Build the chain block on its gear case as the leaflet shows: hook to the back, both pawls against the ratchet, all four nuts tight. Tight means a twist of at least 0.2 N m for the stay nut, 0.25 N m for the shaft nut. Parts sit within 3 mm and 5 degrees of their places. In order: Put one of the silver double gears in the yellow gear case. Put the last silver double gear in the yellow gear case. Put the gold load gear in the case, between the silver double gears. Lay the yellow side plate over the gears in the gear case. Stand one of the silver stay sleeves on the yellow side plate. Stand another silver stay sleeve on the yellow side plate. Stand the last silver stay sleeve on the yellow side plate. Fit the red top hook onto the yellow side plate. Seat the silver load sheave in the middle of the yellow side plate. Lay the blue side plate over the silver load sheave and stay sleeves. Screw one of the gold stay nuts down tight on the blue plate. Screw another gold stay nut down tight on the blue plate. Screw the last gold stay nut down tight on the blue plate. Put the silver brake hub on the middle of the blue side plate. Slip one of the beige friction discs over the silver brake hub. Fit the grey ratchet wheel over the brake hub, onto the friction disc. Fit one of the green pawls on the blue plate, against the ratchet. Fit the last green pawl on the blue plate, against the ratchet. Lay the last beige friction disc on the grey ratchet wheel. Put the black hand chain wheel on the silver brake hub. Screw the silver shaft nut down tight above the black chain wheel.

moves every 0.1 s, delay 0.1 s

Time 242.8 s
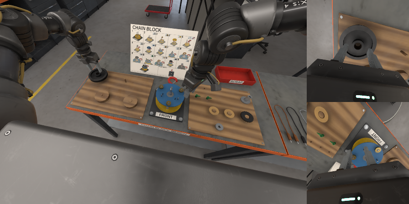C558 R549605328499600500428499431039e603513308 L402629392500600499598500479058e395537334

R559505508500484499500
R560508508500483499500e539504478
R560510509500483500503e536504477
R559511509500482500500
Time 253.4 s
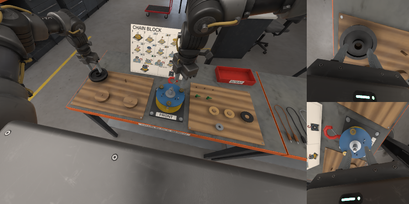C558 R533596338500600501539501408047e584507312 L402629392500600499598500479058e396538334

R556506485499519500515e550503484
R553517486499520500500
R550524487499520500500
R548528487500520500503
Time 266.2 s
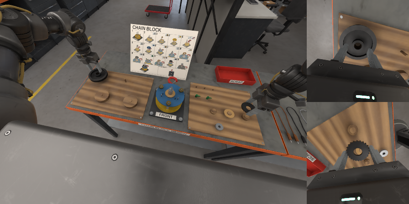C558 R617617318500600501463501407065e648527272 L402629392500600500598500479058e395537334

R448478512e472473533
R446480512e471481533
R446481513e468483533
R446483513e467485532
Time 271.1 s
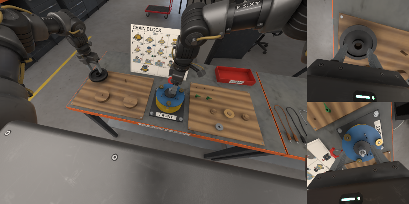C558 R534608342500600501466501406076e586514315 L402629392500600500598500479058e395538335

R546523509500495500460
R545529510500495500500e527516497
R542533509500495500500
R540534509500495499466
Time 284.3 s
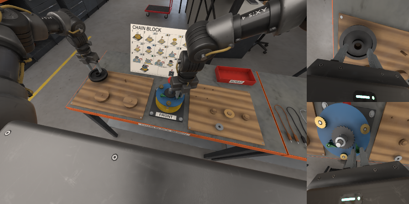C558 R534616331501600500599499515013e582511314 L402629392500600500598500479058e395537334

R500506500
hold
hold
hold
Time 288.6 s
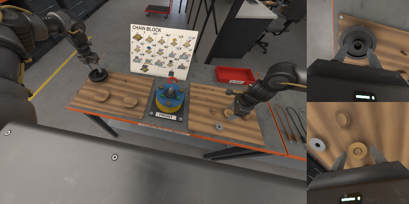C558 R610641319500600500538500593072e645540281 L402629392500600500598500479058e395538334

hold
hold
hold
hold
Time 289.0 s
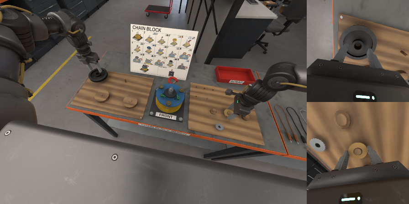C558 R610641319500600500538500593055e645540281 L402629392500600500598500479058e395537334

hold
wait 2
R499490500
R497478501
R489466503
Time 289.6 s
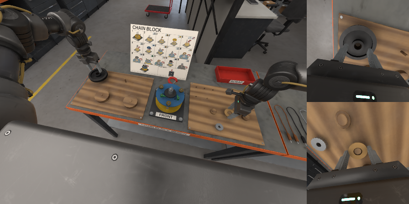C558 R610639319500600500538500593055e645539280 L402629392500600499598500479058e395538334

R480460504
R469459507
R461462510e479473521
R455467512e473474526
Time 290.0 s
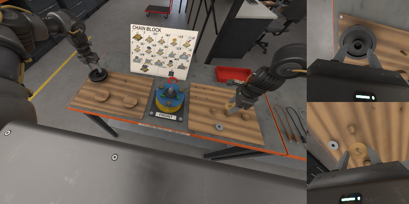C558 R599622322500600501538499593055e640528285 L402629392500600500598500479058e395538334

R453470512e470476527
R452474511e467480527
R451476511
R450478512
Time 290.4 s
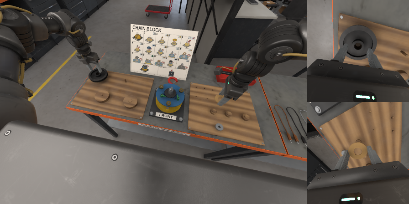C558 R583612326501600500538500593055e630521293 L402629392500600500598500479058e395537334

R448479513e460483525
R448482513e455476522
R447483513e453476519
R447485513e453483518
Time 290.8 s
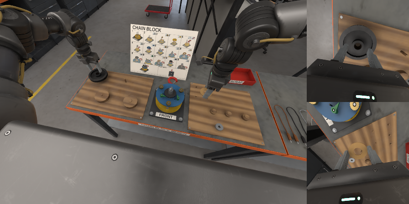C558 R559603331501600500538500593055e609511304 L402629392500600500598500479058e395538334

R446487513e453491518
R446490514e452495517
R447494513e452498515
R449499512e454503514
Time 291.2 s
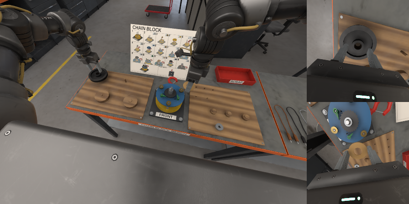C558 R538599337501600500538500593055e589508311 L402629392500600500598500479058e395537334

R455505511e458506512
R468515508
R483522505
R494523502
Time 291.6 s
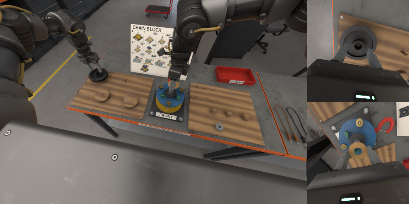C558 R525603340501600500538500593055e578511314 L402629392500600500598500479058e396537334

R500520500
R501512499
hold
hold
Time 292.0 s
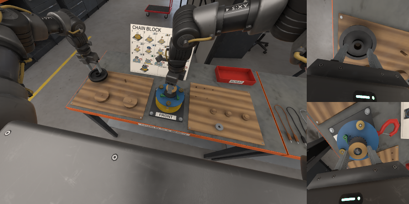C558 R524610340500600500538500593055e575516316 L402629392500600500598500479058e395537334

hold
hold
R501505500
R501511500499500500500
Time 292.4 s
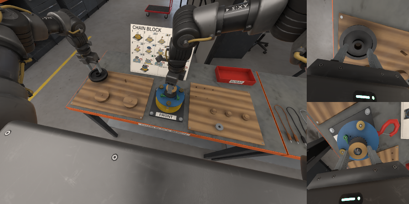C558 R524610340500600500538500593055e576516316 L402629392500600500598500479058e395537334

R501515500
R500515501
R500516500
R500516499
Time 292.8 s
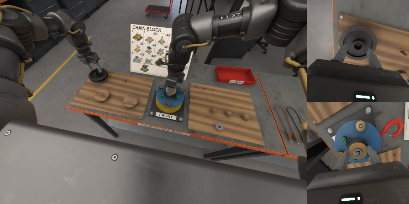C558 R524616340500600499538501593055e575521318 L402629392500600500598500479058e395537334

R501511499
hold
hold
hold
R500500500500500500510 L500509499
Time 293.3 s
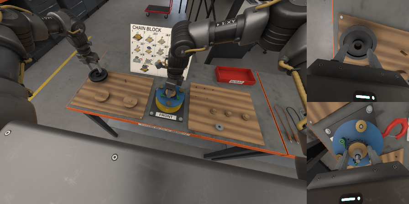C558 R524619340500600499538500593055e575523319 L402629392500600500598500479058e395537334

L500518498501500500500
L501522498
L501519499501500500470e497515500
L500511500e498511500
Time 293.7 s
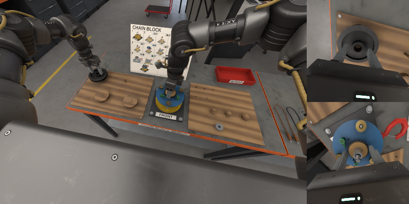C558 R524619340500600499538500593065e575523319 L402634391500600500598500479058e395541334

Le499505499
hold
hold
hold
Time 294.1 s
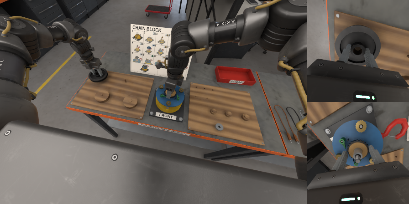C558 R524619340500600499538500593065e575523319 L402637391500600501598500479041e394544334

R501498499
R505493497500498501500
R511487493500495501500
R524487485500491500500
R535491478500486500497
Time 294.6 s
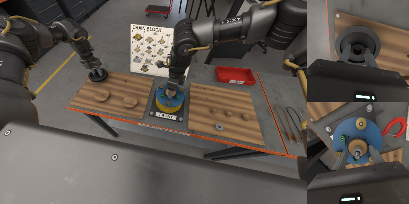C558 R526617339500600499535501594065e578521318 L402637391500600501598500479041e394544334

R544498473500481500500
R547504471500477500500 L501497500
R547508470500473500497e543496484 L501487500
R547511469500471500494 L502474499
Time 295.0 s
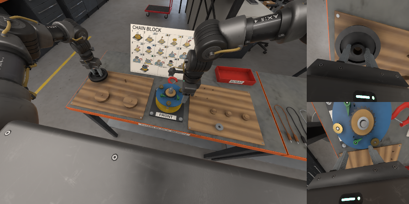C558 R544616328500600500507500600059e598517311 L402637391500600500598500479041e394543334

R548512469499470500500 L509461496
R548514468499469499500 L519453491
R548515469500469500500 L532453486
R547517470500470500500 L541458483
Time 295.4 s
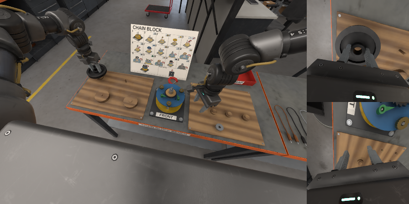C558 R561620318500600500470500595056e612519306 L405626389500600501598500480041e393536332

R546519471500472500500e542514472 L547464480e506473498
R545520472500475500500e543521470 L550468479e511471498
R542521473500479500500e542528467 L551472477e515471500
R537521476500484500500e536528469 L553474476e518475502
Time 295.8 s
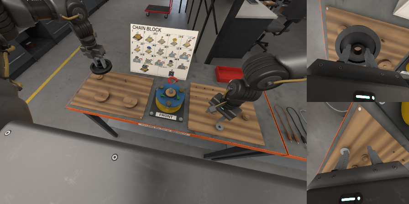C558 R581628305499600500434500575056e634528291 L425610382500600501598501480041e395523331

R526519483500490499500 L553476476e523474503
R516514490500494499500 L553477477e526476504
R506508495 L553480477e528481505
R502503498 L554481477e531480504
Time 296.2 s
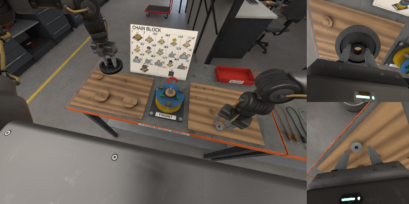C558 R590635300500600500424500565056e640534286 L443602374499600501598501480041e401516332

L554482476e535476502
L555482475e537479502
L555484475e538485503
L556486476e540490504
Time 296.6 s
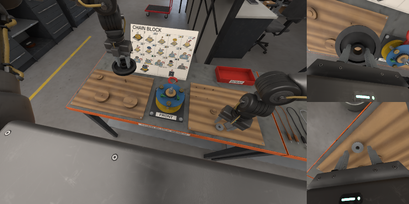C558 R591636299500600500424500565056e641535285 L464596365500600501598501480041e415508333

L555488476e542491503
L555489476e544493502
L555491475e545494500
L556492475e547496498
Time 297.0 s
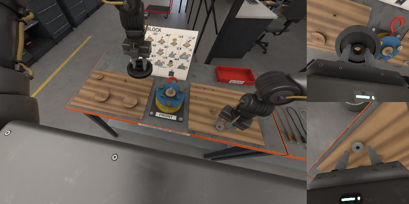C558 R591636299500600500424500565056e641535285 L486592356499600501598501480041e431504335

L555495475e549498496
L555499476e550500495
L553506476e550505495
L549512478e547510495
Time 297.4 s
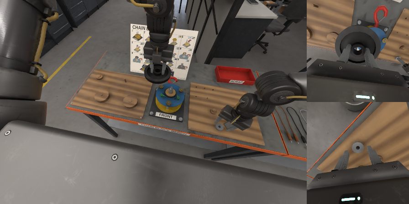C558 R591636299500600500424500565056e640535285 L511591346499600501598501480041e455504334

L536522484e536516498
L521528490e523520502
L508528496e511519505
L501522499e505516505
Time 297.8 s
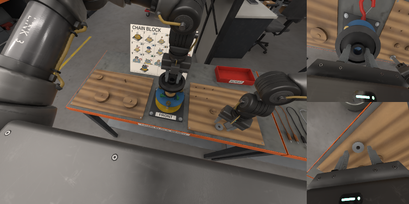C558 R590636299500600500424500565056e640535285 L524600340499600501598501479041e466512334

L498512500e501508503
Le500503501
L500498499
hold
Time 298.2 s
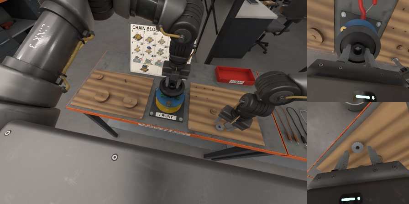C558 R591636299500600500424500565056e641535285 L524605340500600501598500479041e467514335

hold
hold
hold
L498498499
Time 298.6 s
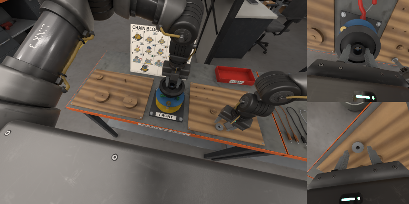C558 R591636299500600500424500565056e641535285 L524605340500600501598500479041e467514335

hold
hold
hold
L500503499
L500508498
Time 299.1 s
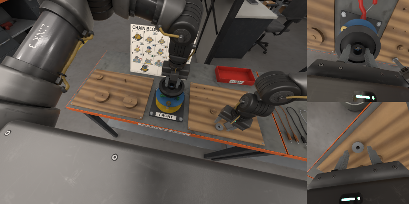C558 R591636299500600500424500565056e641535285 L524605340500600501598500479041e466515335

L500512498
L500513499
L500514500
L500514500
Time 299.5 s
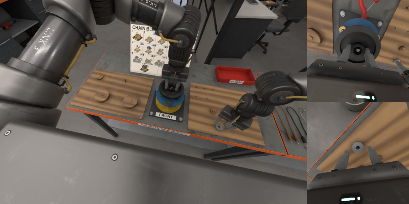C558 R591636299500600500424500565056e640535285 L524611340500600501598500479041e467519337

L500508499
hold
hold
hold
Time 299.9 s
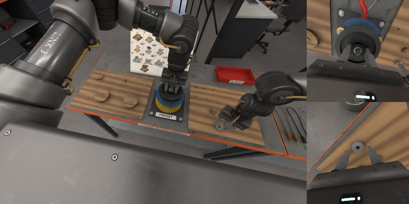C558 R591636299500600500424500565056e640535285 L524615340500600501598500479041e468521337

hold
R499509500e504512499 L500500500500500500513
R499517500e503524500
R500521499
R500518500
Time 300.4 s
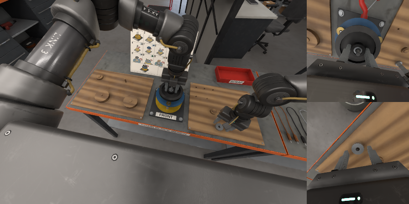C558 R591640299500600500424500565056e641542286 L524615340500600501598500479054e468521337

R500511500 L499500500
hold
hold
R500499500500500500473
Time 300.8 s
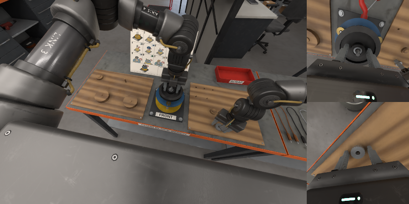C558 R591644299500600500424500565056e641544286 L524615340500600501598500479054e468521337

hold
hold
hold
L500498500
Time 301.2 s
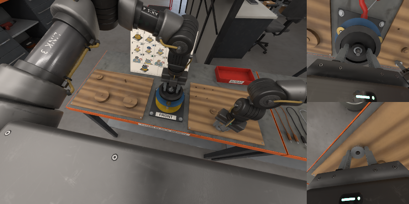C558 R591644299500600500424500565039e641544286 L524615340500600501598500479054e468521337

L499490499
L497479500
L489467500e486475496
L480460501500500500509e476468495
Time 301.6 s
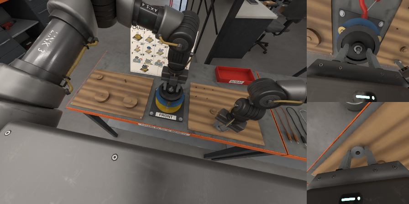C558 R591644299500600500424500565039e641544286 L523609340500600501598500479054e465516336

L469460501
R498498500 L459465501499500500519
R493491504500499500500 L452474502
R486481508 L447482503499500500511
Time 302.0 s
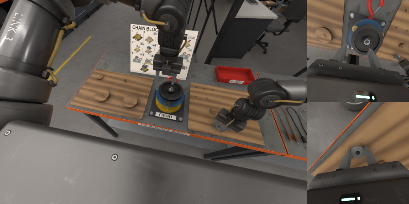C558 R590643299500600500424500565039e640543287 L510594340500600501598500479073e449505335

R476472515500498500500 L444489503
R467466521500497500500 L443493503
R460464525500496500500 L443497502e448494493
R457465526500495500500 L443500502500500501500e451488487
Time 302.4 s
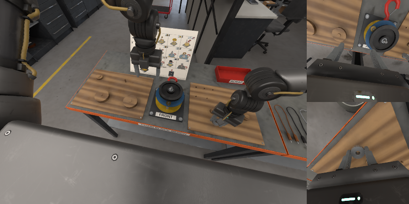C558 R580632306500600500422500562039e631533296 L489590341501600501598500479080e427503334

R456467527500494500500 L444503502e452491485
R456468527500494500500 L445505502e451500486
R455468527500493501500 L448506502e452507488
R454469528500493501500 L452507502e457508488
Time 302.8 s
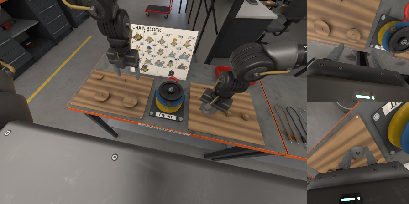C558 R565621315500600500418500557039e618525304 L469591342500600501598500479080e412501329

R454471529500493500500 L463506502
R454472529500494500500 L475504501
R454474529501495500500 L489502500
R454477529501495500500e451482510 L497501500
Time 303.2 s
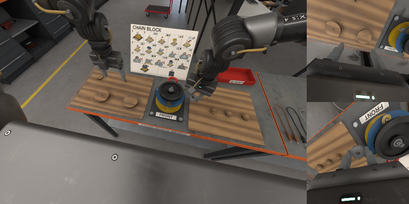C558 R545608327500600499412500548039e597515311 L453594342500600500598500479080e398504325

R455483528501496500500e448478506 L500500500
R459489525500497501500e453483504
R470499518500498501500
R483507511
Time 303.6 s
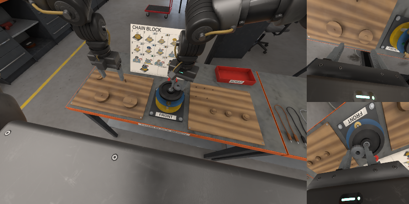C558 R527602338500600499410500544039e578510314 L453594342500600501598500479080e398504325

R494508505501499500500
hold
hold
hold
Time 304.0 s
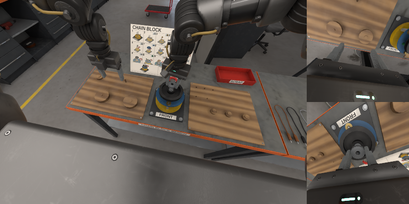C558 R524604340500600500410500543039e576511314 L453594342500600501598500479080e397504325

hold
hold
hold
L502500500
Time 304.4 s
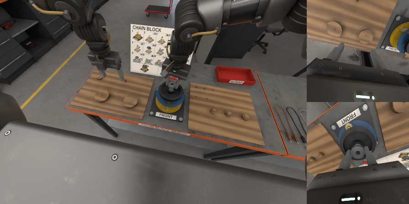C558 R524604340500600500410500543039e576511315 L453594342500600501598500479080e398504325

hold
hold
hold
R500504500
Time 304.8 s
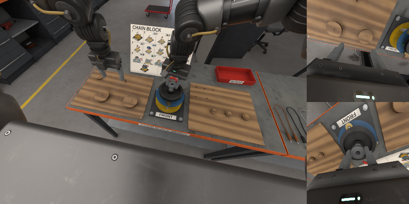C558 R524604340500600500410500543039e576511315 L453594342500600501598500479080e398504325

R501507500
R501509500
R500508500
R500508500
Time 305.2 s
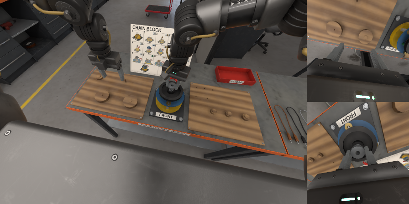C558 R524607340500600500410500543039e576513315 L453594342500600501598500479080e398504325

R500507500
R500505499
hold
hold
R500501500500523500500
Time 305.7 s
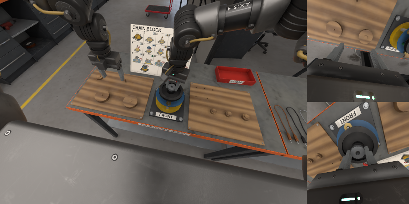C558 R524609340500600500410500543039e576515316 L453594342500600501598500479080e398504325

R500501500500545500500
R500501500500558500500
R500501500500559500500e502507502
R500501500500559500500e500503501
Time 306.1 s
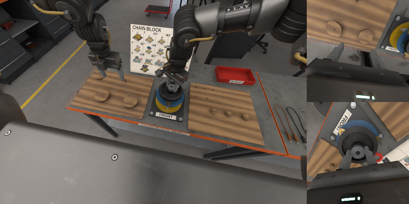C558 R524609340500600500448500585039e577518317 L453594342500600501598500479080e398504325

R500501500500559500500
R500501500500559500500e500500500
R500501500500559500500
R500501500500560500500e500497499
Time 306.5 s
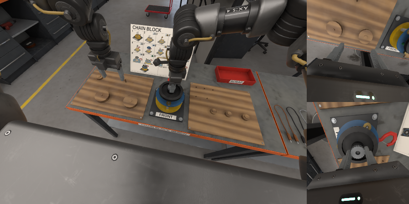C558 R524609340500600500525500597039e577519317 L453594342500600501598500479080e398504325

R500501500500560500500e500500500
R500501500500559500500
R500501500500558500500e501500500
R500501500500559500500
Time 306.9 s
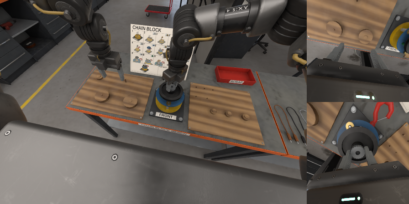C558 R524609340500600500582500557039e577519317 L453594342500600501598500479080e398504325

R500501500500559500500e500497499
R500500500500559500500e500498499
R500500500500558500500
R500500500500559500500e501500500
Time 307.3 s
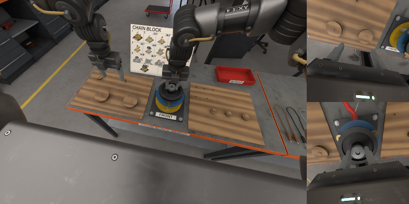C558 R524609340500600500598500480039e577518317 L453594342500600501598500479080e398504325

R500500500500559500500
R500500500500559500500e499498500
R500500500500559500500e500497499
R500500500500559500500
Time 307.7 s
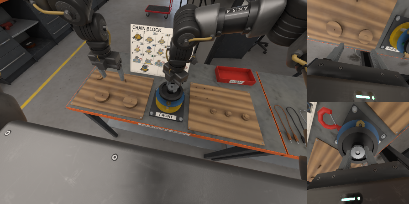C558 R524610340500600500544500410039e577518317 L453594342500600501598500479080e398504325

R500500500500559500500e500500500
R500500500500559500500e500500500
R500500500500559500500e500497499
R500500500500559500500e500500500
